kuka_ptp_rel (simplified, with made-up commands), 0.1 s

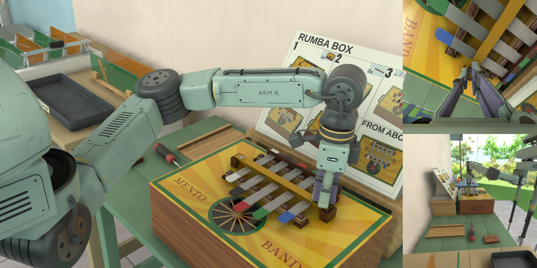R joints -28 101 79 92 -102 -100 -8, 726 -178 206, 0 0 -100, 86 52 0, 7. Torso joints 605. Base. Camera 105 -510 737, 57 66 -50, 75 -66 0

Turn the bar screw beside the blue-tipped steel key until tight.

PTP_REL {A1 -0.14, A2 0.16, A3 0.05, A4 0.03, A5 -0.10, A6 -0.04, A7 12.79}
GRIP(0.5)
